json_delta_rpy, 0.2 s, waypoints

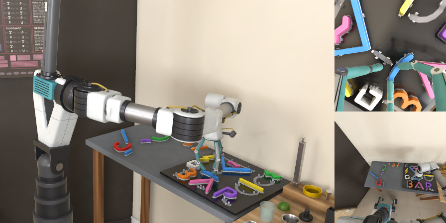R 504 -421 41, 3 0 -100, -100 -5 -3, 39, tips 0 -26 199, 24 12 198, -22 13 198. Base. Camera -766 -1399 833, 67 66 -32, 71 -70 5

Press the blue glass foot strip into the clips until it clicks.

{"arm": {"position": {"x": 0.7, "y": 11.5, "z": 6.9}, "rotation": {"roll": 0.2, "pitch": -0.4, "yaw": -0.5}, "grip": 0.01, "thumb": {"thumb_x": 0.0, "thumb_y": 29.0, "thumb_z": -10.0}, "index": {"index_x": -38.0, "index_y": -20.0, "index_z": -15.0}, "middle": {"middle_x": 37.0, "middle_y": -21.0, "middle_z": -15.0}}, "base": {"forward": -0.2, "left": 0.0, "turn_left": 0.0}}
